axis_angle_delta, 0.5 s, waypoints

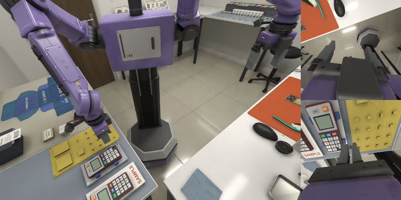R 461 -195 60, 0 0 -100, -86 -51 0, 14. L 349 472 257, 0 0 -100, 0 -100 0, 94. Base. Camera 807 -6 559, -74 3 -67, 11 99 -7

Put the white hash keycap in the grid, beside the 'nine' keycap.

right position: 3.2 2.9 -1.3; rotation: 0.35 -0.19 -0.92 1.3; gripper: 1.0
left position: 0.0 0.0 0.0; rotation: -0.94 0.35 -0.02 0.1
